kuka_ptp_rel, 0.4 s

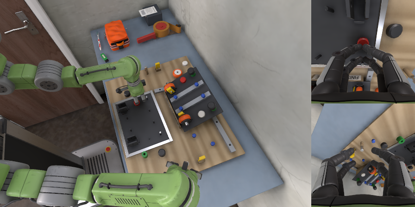R joints 25 -10 86 33 63 -128 -112, 536 -325 177, 21 23 -95, -74 67 0, 40, tips 18 -28 146, 18 28 146, -18 28 146, -18 -28 147. L joints -13 -18 83 28 38 -114 -40, 496 101 62, 1 0 -100, 2 100 0, 0, tips 19 5 146, 18 -9 147, -18 -7 147, -18 7 147. Torso joints 720. Base. Camera 464 -399 856, 11 48 -87, 93 -35 -8

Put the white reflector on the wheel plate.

R: PTP_REL {A1 0.10, A2 -0.29, A3 0.30, A4 0.10, A5 0.14, A6 -0.17, A7 0.05}
R: GRIP(40.0)
L: PTP_REL {A1 1.25, A2 0.24, A3 1.33, A4 1.21, A5 -0.30, A6 -0.19, A7 -1.19}
L: GRIP(2.6)
L: SET_thumb({thumb_x 0.1, thumb_y 7.5, thumb_z 0.4})
L: SET_index({index_x 0.0, index_y -4.6, index_z -0.6})
L: SET_middle({middle_x 0.0, middle_y -6.0, middle_z -0.1})
L: SET_ring({ring_x 0.0, ring_y 7.4, ring_z 0.1})
